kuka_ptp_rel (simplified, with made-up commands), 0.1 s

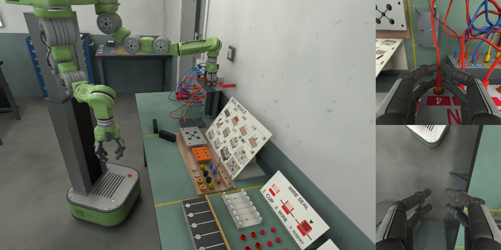R joints 35 -27 90 43 49 -132 -21, 405 -421 177, 0 0 -100, 82 57 0, 27, tips 18 -21 147, 18 21 146, -18 22 146, -18 -21 146. L joints 11 51 29 23 45 -127 -26, 680 314 256, 0 1 -100, -50 87 1, 1, tips 19 9 144, 18 -7 143, -18 -10 145, -18 12 144. Torso joints 797. Base. Camera 836 -1011 756, -17 83 -52, 97 24 6

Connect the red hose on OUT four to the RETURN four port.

R: PTP_REL {A1 -0.07, A2 0.14, A3 -0.07, A4 -0.10, A5 -0.04, A6 0.02, A7 0.05}
R: GRIP(26.5)
L: PTP_REL {A1 0.05, A2 1.93, A3 -2.05, A4 -0.61, A5 -0.68, A6 1.12, A7 -0.73}
L: GRIP(0.0)
